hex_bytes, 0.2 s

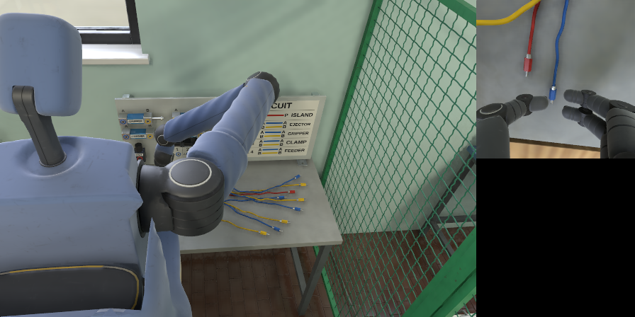R -281 1235 1050, -13 99 -4, 22 -1 -98, 23, tips 0 -23 159, 15 22 160, -15 22 160. Base. Camera 1289, 3 68 74, 100 -5 0

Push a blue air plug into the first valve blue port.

7FD7E889F800800800D9C800800800800800800800800800800800800
